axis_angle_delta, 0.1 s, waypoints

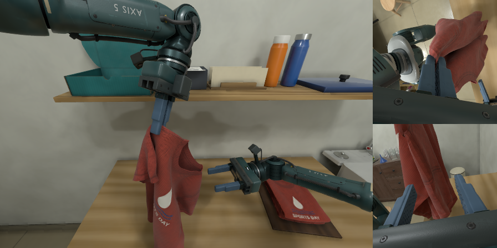R 435 -89 1077, -18 98 -5, 98 18 1, 57. L 383 61 1293, -37 24 -90, 75 -49 -44, 3. Base. Head 0 28. Camera 120 0 1443, 88 0 -47, 0 -100 0

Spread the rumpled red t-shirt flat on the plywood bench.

right position: -1.5 4.5 0.0; rotation: -0.02 -0.17 -0.98 0.6; gripper: 5.4
left position: -0.1 -0.1 0.0; gripper: 0.6
base: -0.1 0.0 0.0
